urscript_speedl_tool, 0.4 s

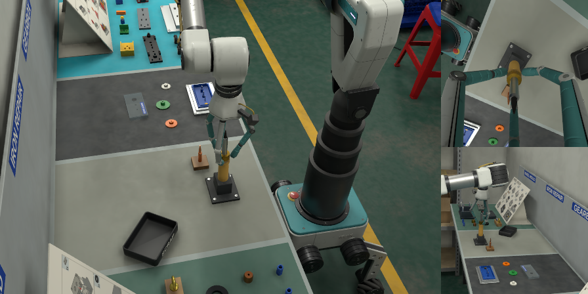R 39 841 842, 0 100 0, -97 0 -22, 31, tips 0 -21 198, 18 12 199, -20 10 199. Camera 973, 2 69 72, 100 -3 0

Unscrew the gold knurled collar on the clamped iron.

speedl(in_tool([0.000, -0.001, 0.001, 0.00, 0.00, 2.23]), a=5)
rq_move(202)
set_thumb([0.000, -0.007, 0.003])
set_index([0.009, 0.002, 0.003])
set_middle([-0.003, 0.004, 0.002])
